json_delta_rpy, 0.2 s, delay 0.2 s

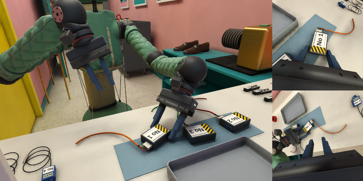R 972 -294 162, 42 21 -88, -27 -90 -34, 28. L 1082 -172 17, 15 -66 -74, -98 -22 0, 59. Camera 1402 -429 343, -80 43 -42, 50 86 -5

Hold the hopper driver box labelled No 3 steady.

{"right": {"position": {"x": 2.0, "y": 3.1, "z": -0.3}, "rotation": {"roll": -0.5, "pitch": -0.3, "yaw": 0.0}}, "left": {"position": {"x": -1.3, "y": 4.6, "z": 7.8}}}
